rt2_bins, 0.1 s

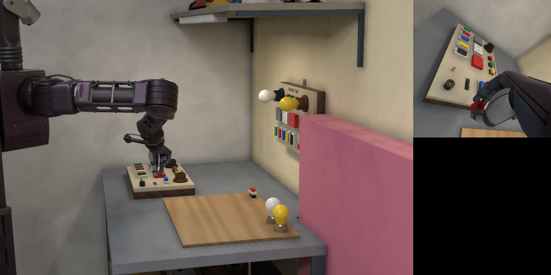R 456 -150 93, 0 0 -100, 88 48 0, 11, tips 13 25 105, 21 48 106, 5 50 105, -8 34 48, -18 35 43. Base. Camera -833 -1565 564, 72 67 -18, 68 -74 -2

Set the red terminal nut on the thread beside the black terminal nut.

0 131 146 128 128 129 147 255 128 128 128 128 128 128 128 128 128 127 129 127 128 128 128 128 128 128
